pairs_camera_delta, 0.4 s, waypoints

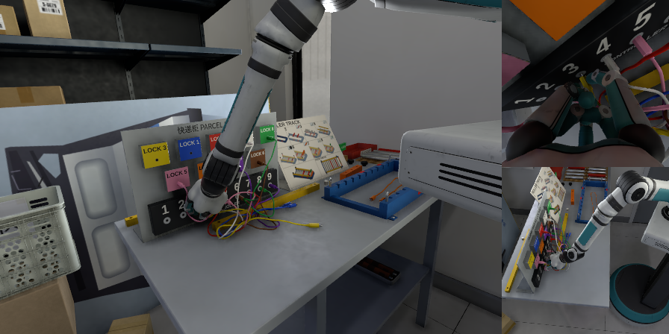R -148 132 781, -32 52 79, 51 80 -32, 25, tips 0 17 121, 15 -5 147, -15 -21 74, 12 -15 97, -15 -5 147. Base. Camera 386, -7 -96 -27

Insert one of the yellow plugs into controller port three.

position x=+2 y=+2 z=+1 rotation rx=-2.6 ry=+0.2 rz=-2.1 grip=+7 thumb thumb_x=+0 thumb_y=+11 thumb_z=-17 index index_x=+0 index_y=+0 index_z=+0 middle middle_x=+2 middle_y=+2 middle_z=+16 ring ring_x=+0 ring_y=-2 ring_z=-4 little little_x=+0 little_y=+0 little_z=+0
